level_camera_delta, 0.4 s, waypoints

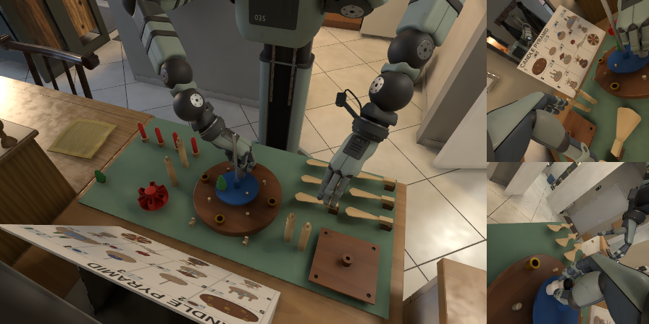R -18 557 477, 7 99 -14, 96 -10 -25, 12, tips 13 26 104, 20 49 105, 6 51 106, -8 36 47. L 180 484 367, 1 100 0, 66 0 75, 81, tips 13 10 103, 18 -89 104, 3 -89 105, -11 -90 102. Base. Camera 646, -2 75 66, 100 2 0

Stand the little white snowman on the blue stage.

R501497503500500500518t500492500i500511500m500508500r500498505 L500500500 B500500500
